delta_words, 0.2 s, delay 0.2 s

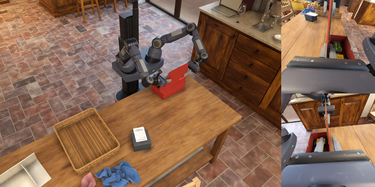R 212 1136 1294, 74 38 55, 59 3 -81, 30. L 359 1182 1406, -76 37 -54, -58 -2 81, 7. Base. Camera 2112, 0 71 71, 100 0 0

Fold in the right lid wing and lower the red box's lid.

R left 23 up 5 near 17 L right 1 tipaway 0 close 6 B500500500
